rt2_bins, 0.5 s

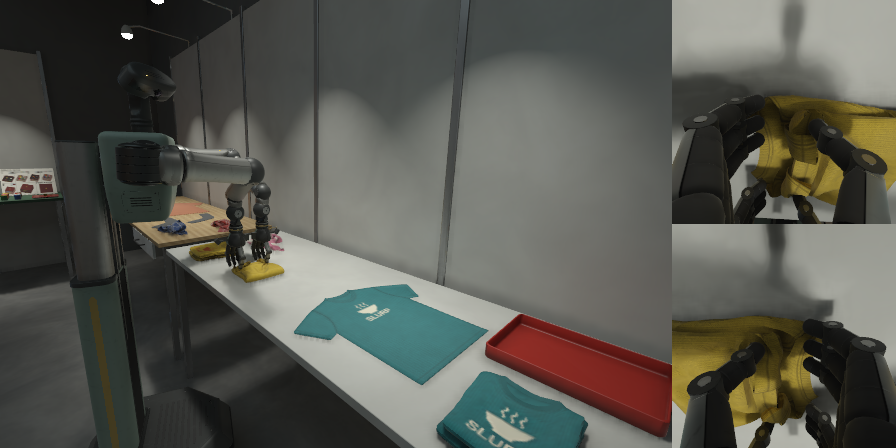R 343 186 39, -1 1 -100, -34 94 1, 40, tips 0 -30 145, 23 28 146, 0 28 147, -23 27 146. L 464 232 39, -1 2 -100, 33 -94 -2, 46, tips 0 35 145, 23 -28 147, 0 -28 147, -23 -28 147. Base. Camera 226 -1251 533, 37 90 -22, 93 -38 1

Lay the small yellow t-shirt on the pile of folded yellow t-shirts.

0 121 150 131 153 135 129 174 128 128 128 128 128 128 128 128 128 128 128 128 120 150 131 152 136 128 172 128 123 128 128 128 128 128 128 128 128 128 128 128 128 128
